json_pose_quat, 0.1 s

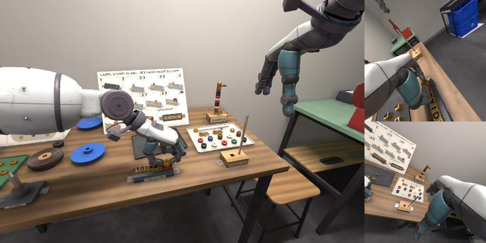R 659 -217 283, 0 0 -100, 100 0 0, 119, tips 21 -14 152, 30 130 154, 6 130 155. L 676 66 39, 1 -5 -100, -22 97 -5, 8, tips 25 -38 133, 26 -77 135, 9 -56 79. Camera 267 2 423, 88 2 -48, 3 -100 0
{"right": {"position": [0.659, -0.217, 0.283], "rotation": [0.000, 0.707, 0.707, 0.000], "gripper": 0.119, "thumb": [0.021, -0.014, 0.152], "index": [0.030, 0.130, 0.154], "middle": [0.006, 0.130, 0.155]}, "left": {"position": [0.676, 0.066, 0.039], "rotation": [0.005, -0.110, 0.994, -0.025], "gripper": 0.008, "thumb": [0.025, -0.038, 0.133], "index": [0.026, -0.077, 0.135], "middle": [0.009, -0.056, 0.079]}}

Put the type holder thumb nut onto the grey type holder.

{"right": {"position": [0.658, -0.217, 0.283]}, "left": {"position": [0.674, 0.064, 0.038], "rotation": [0.000, 0.051, 0.998, -0.026], "gripper": 0.000, "thumb": [0.024, -0.043, 0.131], "index": [0.027, -0.071, 0.132], "middle": [0.009, -0.056, 0.078]}}
